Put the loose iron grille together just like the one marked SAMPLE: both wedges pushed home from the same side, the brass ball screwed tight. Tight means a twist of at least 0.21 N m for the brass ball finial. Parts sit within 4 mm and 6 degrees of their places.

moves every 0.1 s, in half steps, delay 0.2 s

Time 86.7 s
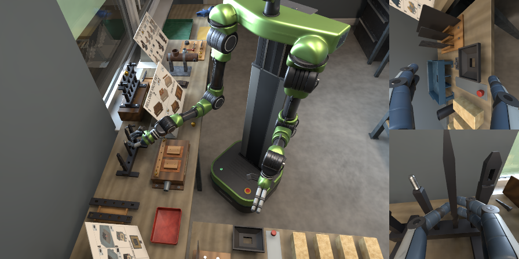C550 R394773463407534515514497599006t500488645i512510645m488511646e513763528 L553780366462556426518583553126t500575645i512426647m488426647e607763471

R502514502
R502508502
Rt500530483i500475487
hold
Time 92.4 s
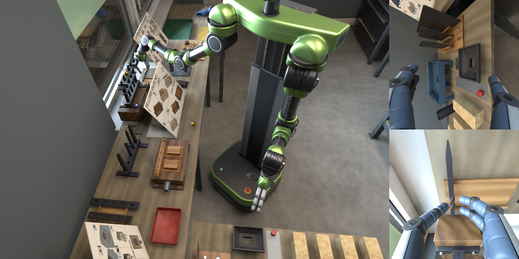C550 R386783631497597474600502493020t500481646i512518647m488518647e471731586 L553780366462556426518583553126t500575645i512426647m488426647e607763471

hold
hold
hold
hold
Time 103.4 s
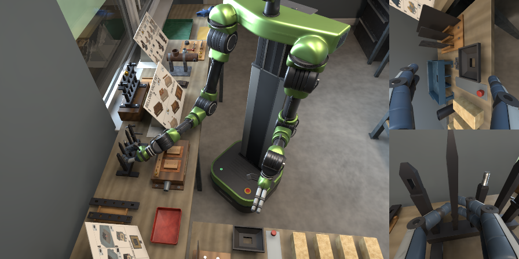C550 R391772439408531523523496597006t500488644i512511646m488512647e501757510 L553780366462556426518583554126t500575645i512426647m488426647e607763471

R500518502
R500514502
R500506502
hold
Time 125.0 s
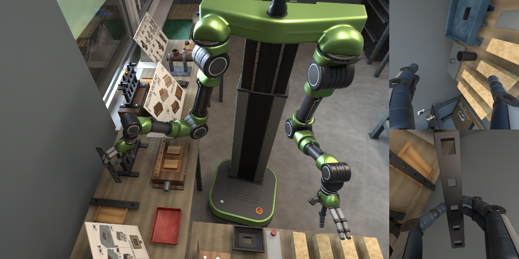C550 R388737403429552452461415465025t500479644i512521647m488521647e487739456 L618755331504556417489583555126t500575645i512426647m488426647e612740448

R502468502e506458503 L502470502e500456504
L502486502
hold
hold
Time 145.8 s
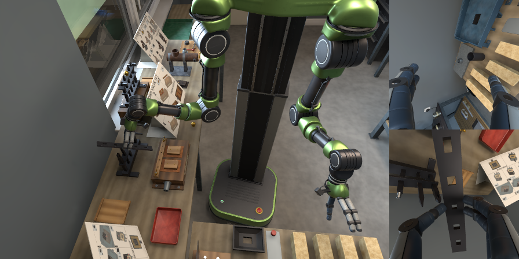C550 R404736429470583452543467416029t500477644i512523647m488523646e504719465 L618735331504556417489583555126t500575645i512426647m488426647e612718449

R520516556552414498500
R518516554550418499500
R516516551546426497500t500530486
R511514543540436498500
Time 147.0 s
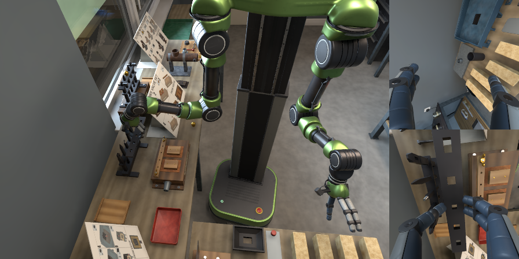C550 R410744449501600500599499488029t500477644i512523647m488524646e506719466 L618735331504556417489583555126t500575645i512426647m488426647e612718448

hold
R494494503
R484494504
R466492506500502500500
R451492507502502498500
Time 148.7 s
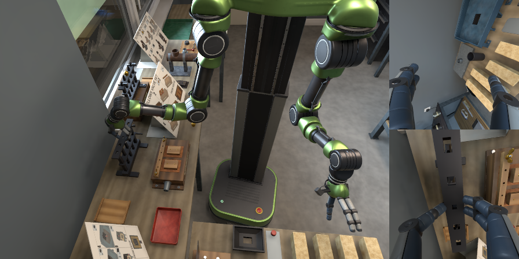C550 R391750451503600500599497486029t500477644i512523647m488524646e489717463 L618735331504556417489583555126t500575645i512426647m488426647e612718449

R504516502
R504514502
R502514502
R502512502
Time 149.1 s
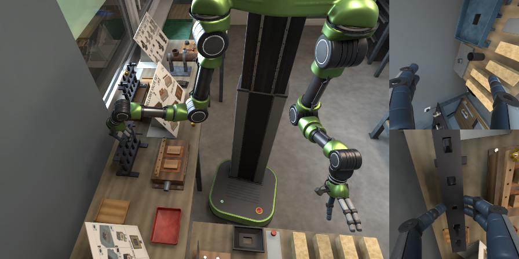C550 R391755451503600500599497486029t500477644i512523647m488524646e490717463 L618735331504556417489583555126t500575645i512426647m488426647e612718449

R502512502
R502510502
R502506502
R502502502
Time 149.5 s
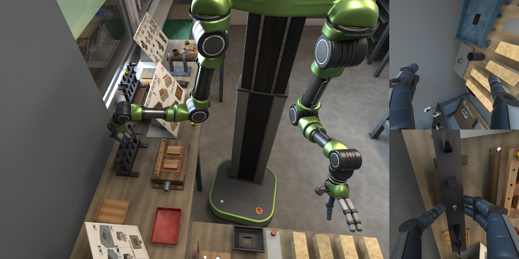C550 R391758451503600500599497486029t500477644i512523647m488524646e490717463 L618735331504556417489583555126t500575645i512426647m488426647e612718449

hold
hold
R502500502t500523491i500477492m500478492
R502498502t500508498i500492498m500492498
R502496502t500499500i500501500m500501500
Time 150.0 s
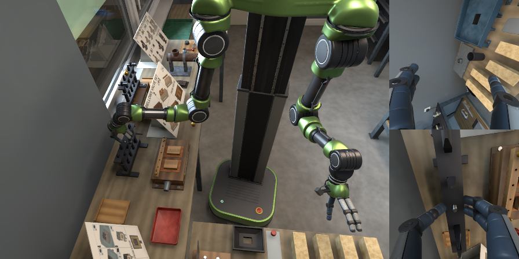C550 R391759451503600500599497486029t500477644i512523647m488524646e491717463 L618735331504556417489583555126t500575645i512426647m488426647e612718449

Rt500498500i500502500m500502500
R502492502t500498500i500503500m500503500
R502486502t500498500i500503500m500503500
R502470502t500498500i500503500m500503500
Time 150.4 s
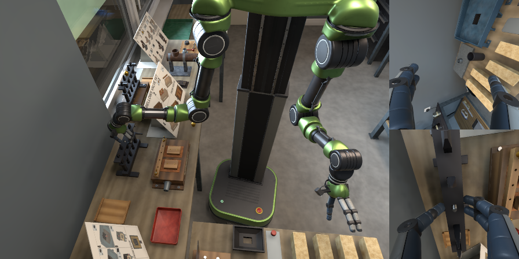C550 R391759451503600500599497486035t500474645i512526647m488526647e491717463 L618735331504556417489583555126t500575645i512426647m488426647e612718448

R502452502i500503500
R502428502t500498500
R502412504498504500500
R501416508490518505500t500498501
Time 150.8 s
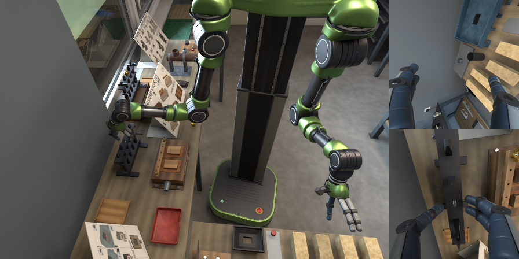C550 R391753451503600500599497486040t500472645i512529647m488529647e490717463 L618735331504556417489583555126t500575645i512426647m488426647e612718448

R500430516481534508500
R499456524469554513500
R497476530462570518500
R500490534456580523500
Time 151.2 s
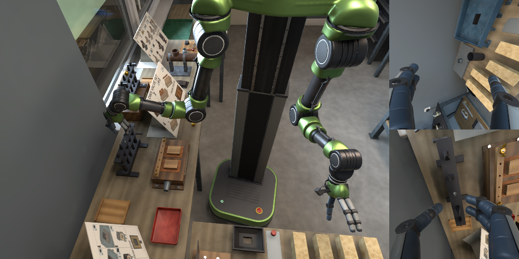C550 R391739452499600493596499474042t500470646i512529647m488529647e487717463 L618735331504556417489583555126t500575645i512426647m488426647e612718449

R500494534454584525500
R502496534452584525500
R503498532453584527500
R507500531455586527500
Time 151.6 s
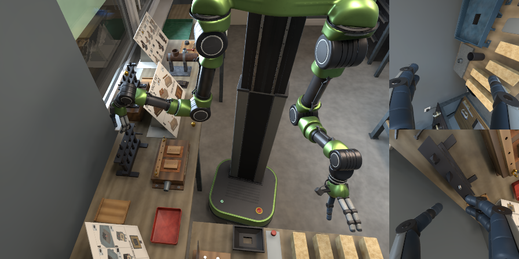C550 R390737458477593472573498432042t500470646i512529647m488529647e494718465 L618735331504556417489583555126t500575645i512426647m488426647e612718449

R511500531455586527500
R513500531455586529500
R517500528455584529500
R519498528455584529500
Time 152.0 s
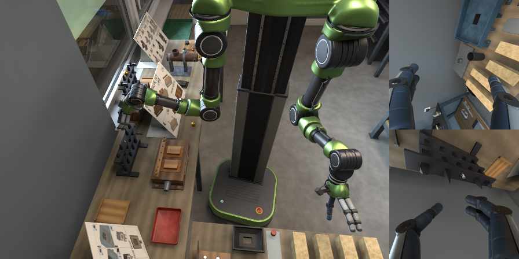C550 R390737463446578468531483407042t500470646i512529647m488529647e505719466 L618735331504556417489583555126t500575645i512426647m488426647e612718448

R523498528455586529500
R525498529455586529500
R525496529455586527500
R526494531454586525500
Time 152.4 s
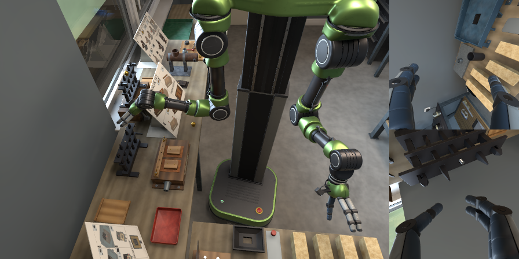C550 R393737468421559484487458410042t500470646i512529647m488529647e517719466 L618735331504556417489583555126t500575645i512426647m488426647e612718448

R526492533454586523500
R522490536452586523500
R519488540450586522500
R513490547450586520500
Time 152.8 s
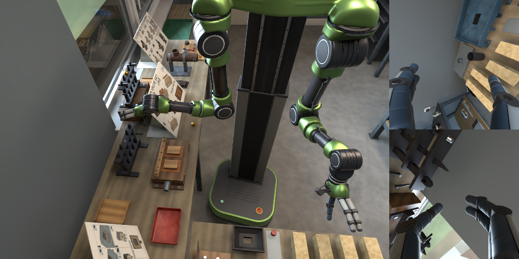C550 R397735474412545514455432442042t500470646i512529647m488529647e521718468 L618735331504556417489583555126t500575645i512426647m488426647e612718448

R506492554448584518500
R499498563447584514500
R490502570445584512500
R481514581445584508500
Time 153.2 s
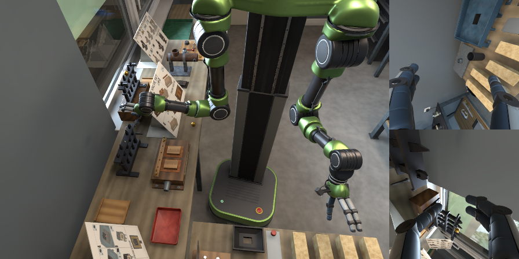C550 R399734483422545544447415493042t500470646i512529647m488529647e516719467 L618735331504556417489583555126t500575645i512426647m488426647e612718448

R475528587442582504500
R470546592441580496500
R466562590439576491500
R462580577438572483500
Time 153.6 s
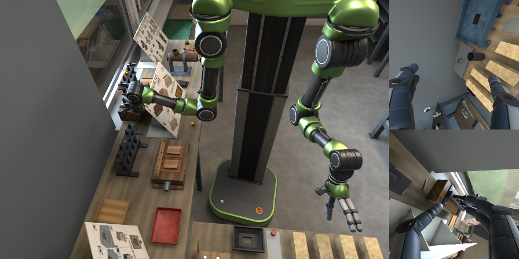C550 R396738497448560560461420546042t500470646i512530647m488529647e501719466 L618735331504556417489583555126t500575645i512426647m488426647e612718448

R460592559439568477500
R463598532445558474500
R469596509453548475500
R480592486465534478500
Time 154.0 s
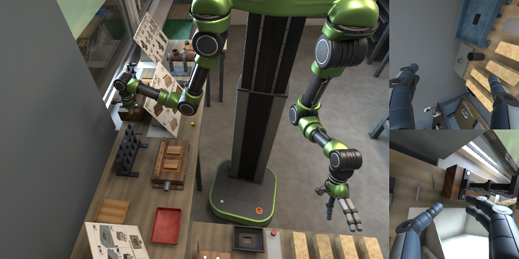C550 R389753509482585549483448584042t500470646i512530647m488529647e481715473 L618735331504556417489583555126t500575645i512426647m488426647e612718448

R489586469474526481500
R496584460480520484500
R495582456484518484500
R495580458484516486500
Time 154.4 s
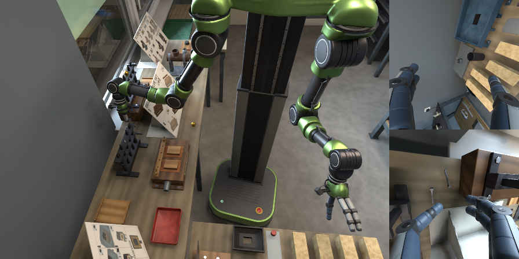C550 R386770506504595532497468595042t500470646i512530647m488529647e467708479 L618735331504556417489583555126t500575645i512426647m488426647e612718448

R494574460486516485500
R497556470489512489500
R498536480491508493500
R501518490
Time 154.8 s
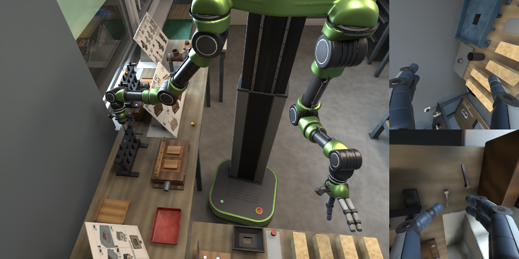C550 R385784499516596522504477597042t500470646i512530647m488529647e458703481 L618735331504556417489583555126t500575645i512426647m488426647e612718448

R502506496498502500500
hold
hold
hold
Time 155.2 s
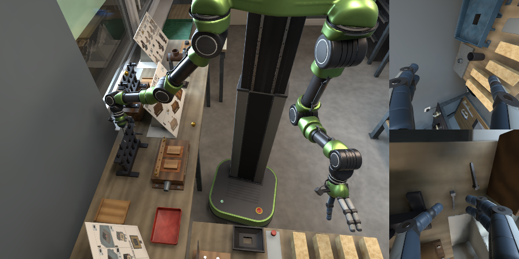C550 R385788497519596519506479598042t500470646i512530647m488529647e453700481 L618735331504556417489583555126t500575645i512426647m488426647e612718448

hold
R504504502t500506500i500494500m500495500
R506512501
R510526503500502502500t500506500m500495500
R513538505t500506500i500494500m500495500
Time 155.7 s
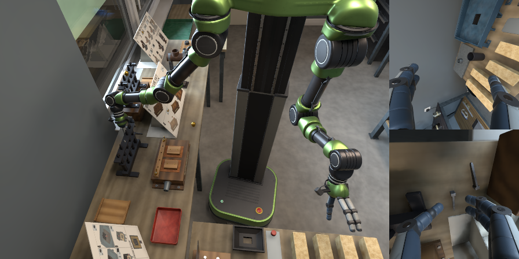C550 R385788497519596519506479598038t500472646i512527647m488527647e453700481 L618735331504556417489583555126t500575645i512426647m488426647e612718448

R515542506i500495500m500495500
R511540509t500502500i500499500m500499500
R509528507t500507498i500495499m500495499
R507518505t500501500i500498500m500498500
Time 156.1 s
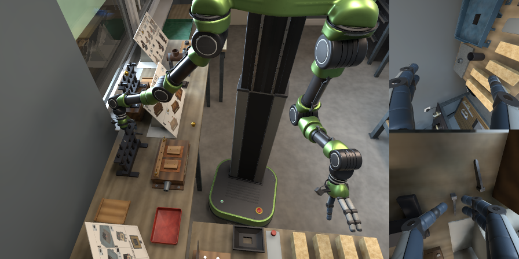C550 R387795498519596519507479598025t500479646i512521647m488521647e452699482 L618735331504556417489583555126t500575645i512426647m488426647e612718448

hold
hold
Rt500497500
R502502500
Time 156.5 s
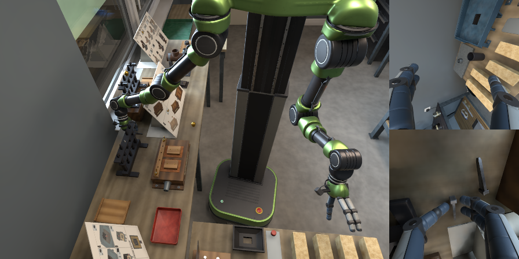C550 R387798498518596519508479598020t500482645i512519647m488519646e450697484 L618735331504556417489583555126t500575645i512426647m488426647e612718448

Rt500497501
Rt500496501
Rt500496502
hold
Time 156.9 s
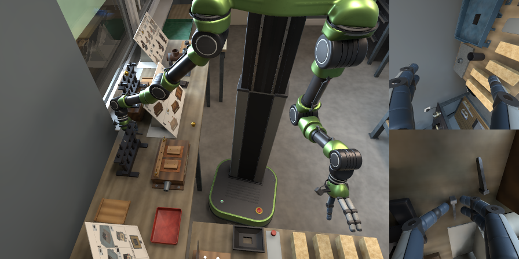C550 R387798498518596519508479598020t500482645i512519647m488519646e449696484 L618735331504556417489583555126t500575645i512426647m488426647e612718448

Rt500495502
Rt500501501i500495500m500496500
R502502500t500503501i500494500m500495500
Rt500504501
Rt500504500i500494500m500495500
Rt500505500i500494500m500495500
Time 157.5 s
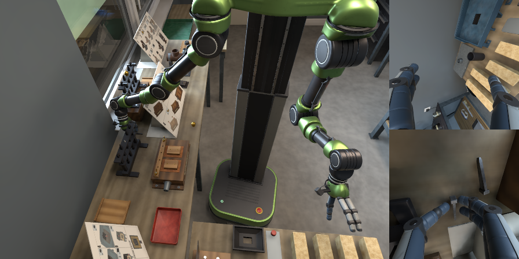C550 R387798498518596519508480598015t500483645i512515647m488516647e449696484 L618735331504556417489583555126t500575645i512426647m488426647e612718449

Rt500505500i500494500m500495500
Rt500504500i500494499m500495500
Rt500498500i500499499m500495500
Rt500498500m500495500
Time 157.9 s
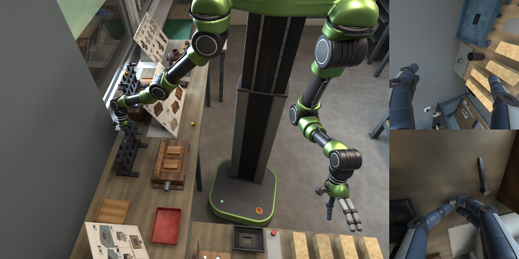C550 R387799498518596519508479598005t500489645i512510648m488511647e449696484 L618735331504556417489583555126t500575645i512426647m488426647e612718448

Rt500507497i500493497m500496498
Rt500520491i500483493m500488494
Rt500530482i500474487m500479488
Rt500531480i500472485m500477486
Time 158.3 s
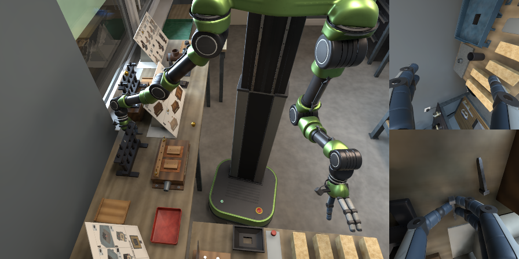C550 R387799498518596519508479598003t500489645i512509647m488508647e449696484 L618735331504556417489583555126t500575645i512426647m488426647e612718448

Rt500525485i500476488m500480489
Rt500521489i500479490m500484492
R502496500
R502492500
R500484498
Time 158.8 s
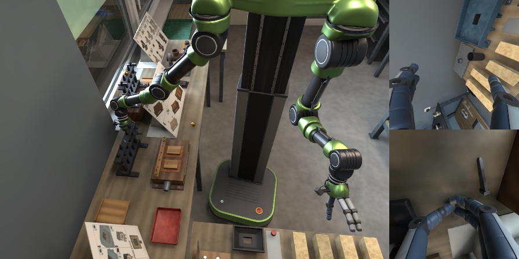C550 R387799498518596519508479598000t500491644i512509647m488507646e449696484 L618735331504556417489583555126t500575645i512426647m488426647e612718448

R498472496
R495458492
R491442491
R493422495501498506500
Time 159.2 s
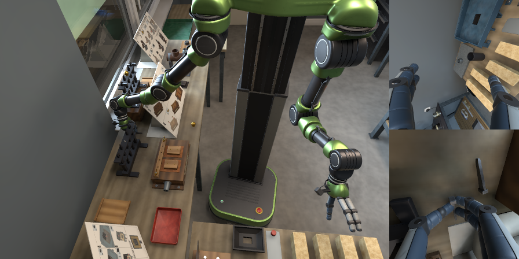C550 R387797498518596519507479598000t500491644i512509647m488508646e451698483 L618735331504556417489583555126t500575645i512426647m488426647e612718448

R494402501503494512500
R503382512506488521500t500522488i500477489m500482491
R508364521511482531500t500525486i500475487m500480489
R515354525514478537500t500528483i500473485m500477487
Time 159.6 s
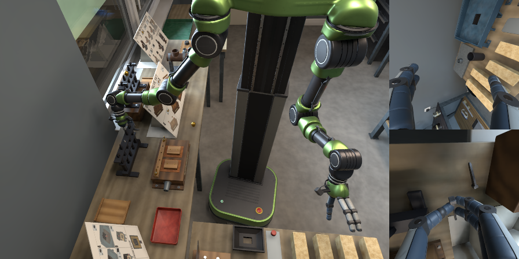C550 R385784497515597520507479598000t500491644i512509647m488508646e458704480 L618735331504556417489583555126t500575645i512426647m488426647e612718448

R518352520517472540500t500529482i500472484
R530358503523464546500
R542370481530454549500
R557392451538442550500
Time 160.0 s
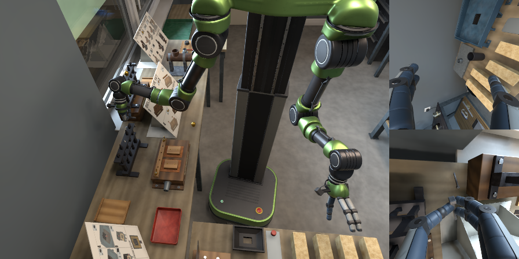C550 R386760500491596527500472596000t500491644i512509647m488507646e473712477 L618735331504556417489583555126t500575645i512426647m488426647e612718448

R566416426543434548500
R573450410547426539500
R574480403548420531500
R573508412546414519500
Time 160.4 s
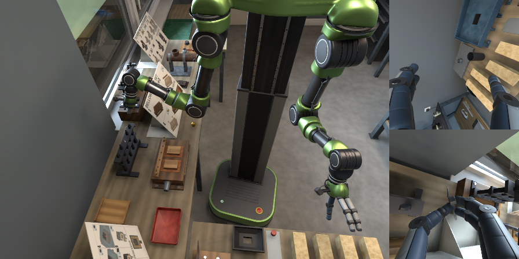C550 R393740494453581536481451585000t500491644i512509647m488507646e494718469 L618735331504556417489583555126t500575645i512426647m488426647e612718449

R569524428545412509500
R563536449544412499500t500526485i500474486m500479488
R556544464545412491500t500528482i500472483m500476486
R548548477547414485500
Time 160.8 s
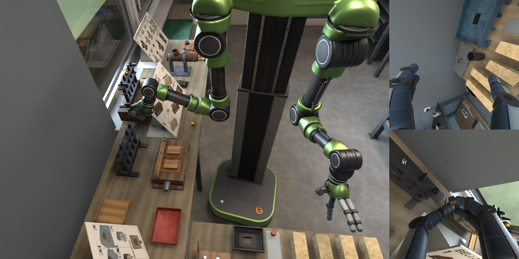C550 R406738478426563525455426551000t500491644i512509647m488507646e520718465 L619735331504556417489583555126t500575645i512426647m488426647e612718448

R541546485548416481500
R535538492550416478500i500472484
R532530495550418474500
R526522497549418472500
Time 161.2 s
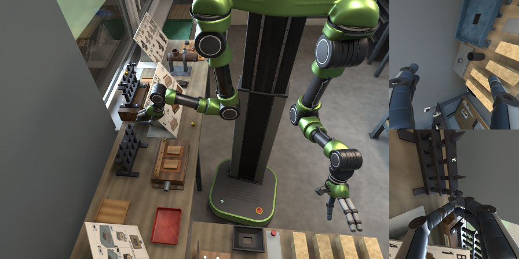C550 R414746472423564503436423499000t500491644i512509647m488507646e530716464 L618735331504556417489583555126t500575645i512426647m488426647e612718448

R520514500549418470500
R508508501547420467500
R500504500546422463500
R486504502544426461500
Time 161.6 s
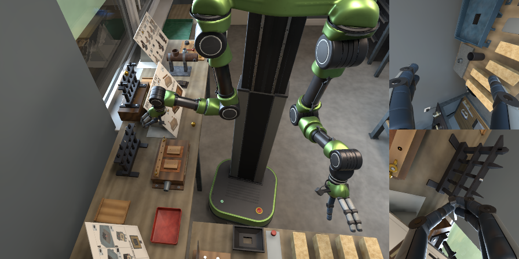C550 R420751471437577488440442445000t500491644i512509647m488507646e528717465 L618735331504556417489583555126t500575645i512426647m488426647e612718448

R480502504540430461500
R477502507534440464500
R477502509527450469500
R481502508520464478500t500526485i500473485m500478488
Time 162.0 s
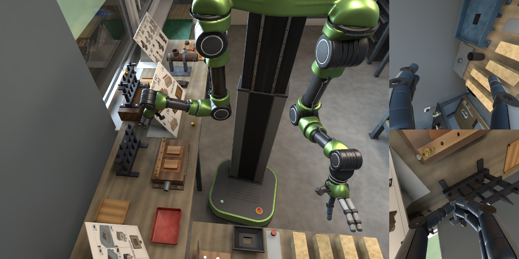C550 R419752471463592487465473410000t500491644i512509647m488507646e516719466 L618735331504556417489583555126t500575645i512426647m488426647e612718448

R487500507513476487500t500521489i500477488m500482490
R494500503507488493500t500519490i500478489m500483491
hold
hold
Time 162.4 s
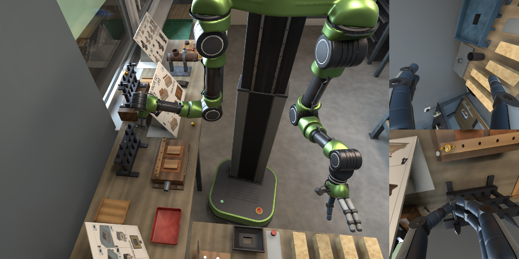C550 R415753472480598493486490401000t500491644i512509647m488507646e507719466 L618735331504556417489583555126t500575645i512426647m488426647e612718448

hold
hold
Rm500487493
hold
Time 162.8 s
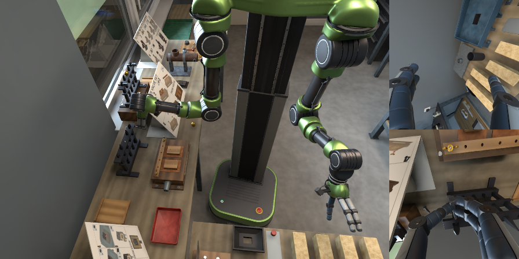C550 R415753472482598494488492401000t500491644i512509647m488505645e506719466 L618735331504556417489583555126t500575645i512426647m488426647e612718448

R500500504
hold
hold
hold
R504498485498492504500
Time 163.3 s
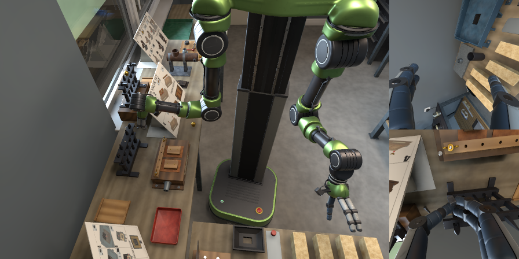C550 R415753473481598494488492401000t500491644i512509647m488505645e506719466 L618735331504556417489583555126t500575645i512426647m488426647e612718448

R508498465495484509500i500477488m500488494
R514498430492468515500
R515496400488454523500
R510494374485442532500
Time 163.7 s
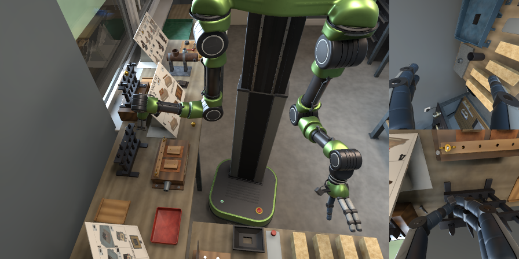C550 R415753469479597491494490401000t500491644i512509647m488505645e508719466 L618735331504556417489583555126t500575645i512426647m488426647e612718448

R501496361482436536500t500522488i500475486m500486493
R490502356482436534500t500525486i500473484m500483491
R482514355483436530500t500528483i500470482m500481489
R479530360484434522500t500527483
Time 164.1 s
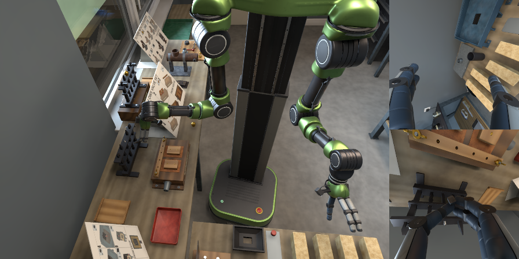C550 R416753446468591474531485406000t500492644i512509647m488505645e519718469 L619735331504556417489583555126t500575645i512426647m488426647e612718448

R481548363489434511500
R486568373493432495500t500526484
R493584380498430482500
R500596391501428470500
